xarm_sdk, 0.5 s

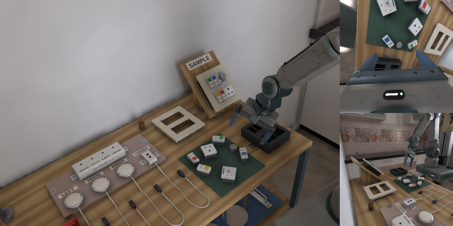R 435 89 116, 32 16 -93, 81 46 36, 110. Base. Camera -208 698 886, 71 -35 -61, -51 -86 -9
arm.set_servo_cartesian([434.8, 88.5, 116.0, 159.0, 0.8, 119.4])
arm.set_gripper_position(850)
base.move(0.0, 0.0, 0.0)

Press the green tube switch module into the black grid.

arm.set_servo_cartesian([480.8, 116.0, 149.4, 145.7, 19.2, 131.3])
